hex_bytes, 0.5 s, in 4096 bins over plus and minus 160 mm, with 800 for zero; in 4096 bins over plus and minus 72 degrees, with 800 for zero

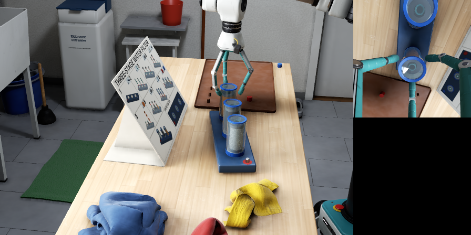R 174 681 1531, 0 100 0, -93 0 37, 64, tips 0 -38 200, 33 19 199, -33 19 200. Base. Camera 1642, 0 46 89, 100 0 0

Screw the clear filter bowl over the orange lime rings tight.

800800800800800800B128008448007D27D97FF83D7D27FF800800800
